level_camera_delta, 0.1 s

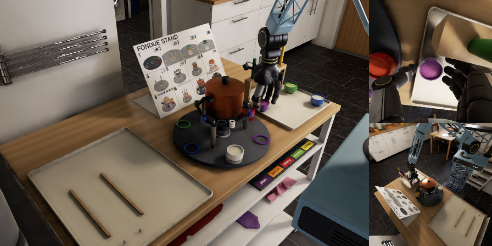R 326 685 1137, 2 100 2, 60 -3 80, 67, tips 0 -46 176, 30 43 178, 0 44 178, -30 43 178. Camera 727, 0 57 82, 100 0 0

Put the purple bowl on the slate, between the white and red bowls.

R500500499500499500482t500508500i500493500m500493500r500493500
